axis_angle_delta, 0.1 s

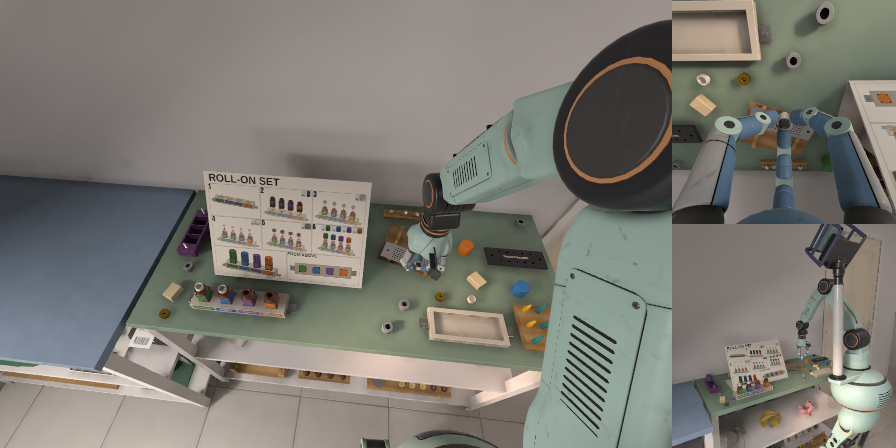R 435 57 937, 2 -2 -100, 50 86 0, 15, tips 0 -16 146, 14 8 146, -13 8 146. Base. Camera 44 218 1562, 62 7 -78, 11 -99 0

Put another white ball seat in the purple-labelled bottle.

position: -2.1 5.0 0.0; rotation: 0.76 0.65 0.09 0.5; gripper: 0.1; thumb: 0.0 0.3 -0.1; index: -0.5 -0.3 -0.2; middle: 0.4 -0.2 -0.2
base: 0.0 0.0 0.0
